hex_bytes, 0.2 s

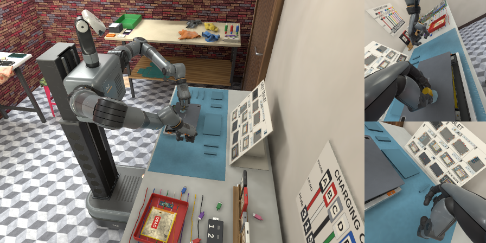R 7 864 854, -11 99 3, 98 11 15, 14, tips 17 25 108, 26 68 109, 6 44 75, -13 40 67. L -10 865 1138, 1 100 -5, -34 5 94, 13, tips 16 -29 123, 25 -59 125, 6 -59 125, -14 -43 56. Base. Camera 950, -1 65 76, 100 1 0

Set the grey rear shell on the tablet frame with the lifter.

800800800800800800D9F8008008008008008008008008008008008008BA87F8817FD8187E1FFF800800800800800800800800800800800800800800800
